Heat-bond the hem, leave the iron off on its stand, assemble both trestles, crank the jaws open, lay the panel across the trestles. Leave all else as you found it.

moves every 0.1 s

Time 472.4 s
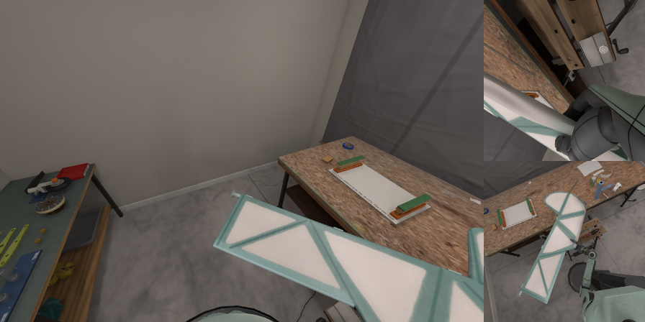C537 R616665267557464573517593533010t519547647i527576651m505577652r483576647e492671242 E492537

B507501511
B508501513
B509501514
B510501514
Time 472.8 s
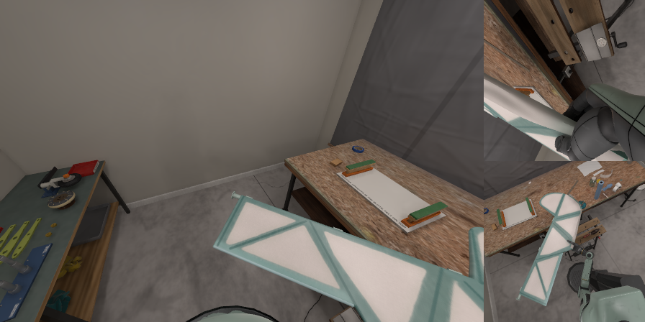C537 R616665267557463573517593533011t519547647i527576651m505577652r483576647e492671243 E492537

R499496502 B510501514
B509501514
B508501514
B508501514
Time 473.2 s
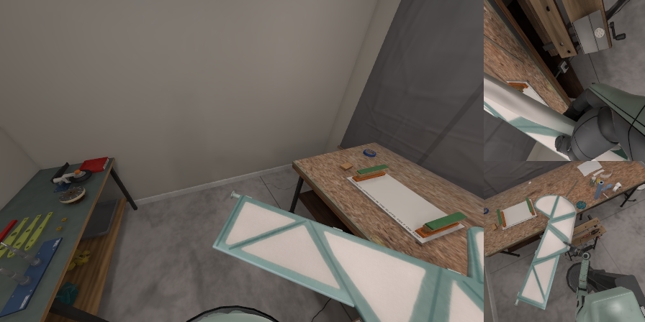C537 R616665267557464574517593533011t519547647i527576651m504577652r483576647e493671242 E492537

B508501513
B507501511
B505501509
B504501507
